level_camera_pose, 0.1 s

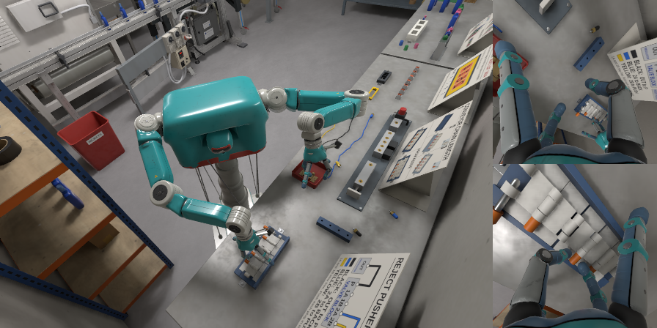R -76 959 371, 14 98 -12, -62 -1 -79, 18, tips 0 -16 123, 91 0 113, 0 15 123, -94 0 111. L 185 793 588, 14 92 -38, 77 -34 -54, 46, tips 0 29 123, 94 0 110, 0 -30 123, -96 0 108. Camera 995, -8 76 64, 99 11 0
R481740343514598488438499421018t500500500i500500500m500500500r500500500 L546698397514592462577466446046t500500500i500500500m500500500r500500500

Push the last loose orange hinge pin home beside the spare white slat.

R483735348517597485438498421018i503500498r498500498 Li502500498
